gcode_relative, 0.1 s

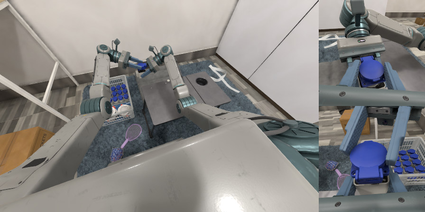R 701 -97 421, -2 87 -50, 100 2 0, 51. L 702 -99 484, -33 -88 -35, -94 35 0, 46. Camera 106 -23 889, 53 -18 -83, -32 -95 0

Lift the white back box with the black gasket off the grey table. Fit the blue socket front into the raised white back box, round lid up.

T1 G91 G1 X0.0 Y0.0 Z0.0 A0.0 B0.0 C0.0 S40.9
T2 G91 G1 X0.0 Y-0.1 Z-0.8 A0.0 B0.0 C0.0 S36.1
